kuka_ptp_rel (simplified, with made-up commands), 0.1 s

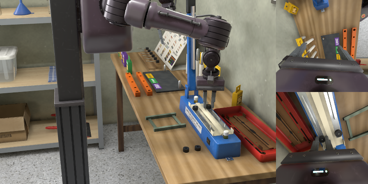R joints 75 19 -101 83 -73 -13 81, 461 -51 82, 0 -1 -100, -96 29 0, 20. L joints 133 79 -131 127 -74 4 -150, 412 304 280, 19 -11 -98, -94 27 -22, 110. Torso joints 790. Base. Camera -105 -1372 726, 18 91 -38, 98 -20 -1

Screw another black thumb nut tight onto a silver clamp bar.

R: PTP_REL {A1 -0.12, A2 0.06, A3 0.27, A4 -0.03, A5 -0.21, A6 -0.01, A7 12.89}
R: GRIP(0.4)
L: PTP_REL {A1 0.06, A2 -0.01, A3 0.04, A4 0.01, A5 -0.07, A6 0.07, A7 0.02}
